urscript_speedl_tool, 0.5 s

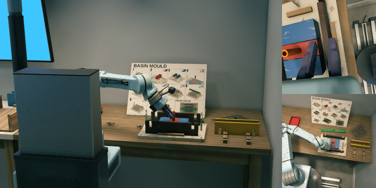R 123 521 1725, 66 74 -14, -22 1 -98, 21. Base. Camera 631, 0 24 97, 100 2 0

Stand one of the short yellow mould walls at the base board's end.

speedl(in_tool([0.146, -0.047, 0.059, 0.00, -0.01, -0.01]), a=5)
rq_move(180)
set_base([0.000, 0.000, 0.000])
